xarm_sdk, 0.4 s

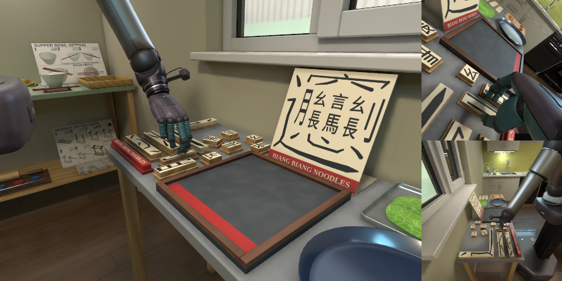R 442 56 49, 0 0 -100, 1 -100 0, 30, tips 15 24 125, 23 69 125, 6 69 125, -10 40 66, -22 39 59. Base. Camera 146 -486 288, 56 75 -35, 80 -60 -1
arm.set_servo_cartesian([442.2, 55.5, 48.6, 179.9, 0.2, 0.8])
arm.set_gripper_position(265)
arm.move_thumb(14.6, 24.2, 124.7)
arm.move_index(23.3, 69.2, 125.5)
arm.move_middle(6.0, 69.0, 124.9)
arm.move_ring(-10.1, 40.3, 65.7)
arm.move_little(-21.7, 39.3, 59.1)
base.move(0.0, 0.0, 0.0)

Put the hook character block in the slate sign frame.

arm.set_servo_cartesian([443.8, 56.8, 31.0, 179.9, 0.2, 0.8])
arm.set_gripper_position(251)
arm.move_thumb(14.7, 27.6, 124.7)
arm.move_index(23.3, 66.8, 125.5)
arm.move_middle(5.9, 67.1, 125.0)
arm.move_little(-21.5, 39.3, 59.2)
